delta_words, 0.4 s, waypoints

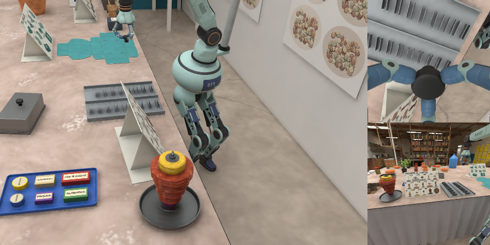R -258 714 1795, 1 100 0, 99 -1 11, 31, tips 0 -24 132, 20 11 132, -20 11 132. Base. Camera 1060, 3 56 82, 100 -6 0

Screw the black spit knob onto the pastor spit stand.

R near 1 tipaway 0 close 15t500504498i493496496m508496496 B530490500
